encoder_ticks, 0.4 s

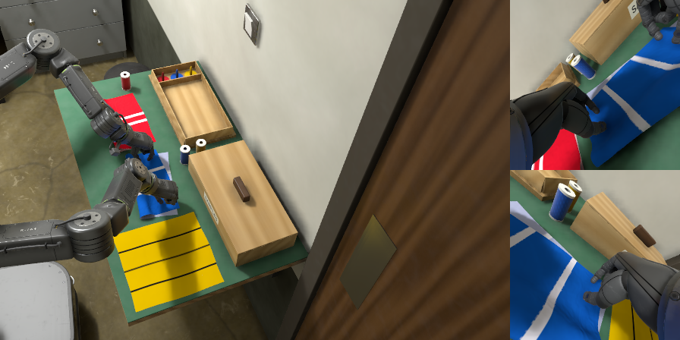R joints 97 13 -116 88 -124 59 -91, 584 12 13, 1 0 -100, 100 4 1, 9, tips 13 24 105, 13 55 105, 6 37 63, -8 34 55, -18 33 50. L joints 95 49 -114 112 46 -60 83, 541 185 13, 1 0 -100, -100 -4 -1, 8, tips 12 -24 105, 13 -54 106, 6 -36 63, -8 -34 55, -18 -33 50. Torso joints 620. Base. Camera 455 -907 1335, 25 58 -78, 96 -27 11
3149,2193,733,3049,642,2719,1018,9,13,24,105,13,55,105,6,37,63,-8,34,55,-18,33,50,3133,2608,755,3326,2571,1369,2989,8,12,-24,105,13,-54,106,6,-36,63,-8,-34,55,-18,-33,50,620,0,0,2048

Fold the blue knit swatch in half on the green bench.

3149,2205,730,3050,642,2712,1010,9,13,24,104,12,55,105,5,36,63,-8,34,56,-18,33,50,3127,2575,764,3273,2592,1382,2969,9,13,-24,105,12,-55,105,5,-36,63,-8,-34,55,-18,-32,50,620,0,0,2048
